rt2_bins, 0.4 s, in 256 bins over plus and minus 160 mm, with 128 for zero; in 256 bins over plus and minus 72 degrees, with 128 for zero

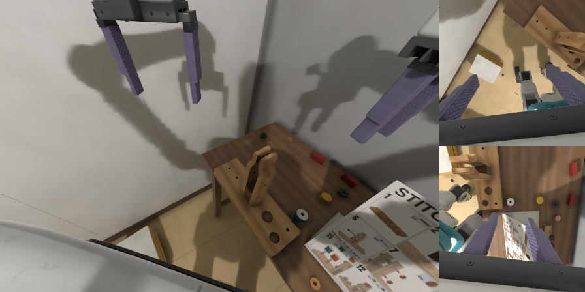R 416 -196 380, -1 4 -100, 56 -83 -4, 54. L 407 209 406, 0 0 -100, 0 -100 0, 128. Base. Head 15 47. Camera 147 21 559, 66 18 -73, 26 -97 0

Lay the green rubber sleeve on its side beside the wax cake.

0 117 41 118 129 132 105 148 128 128 128 128 128 128 0 128 128 128 128 128
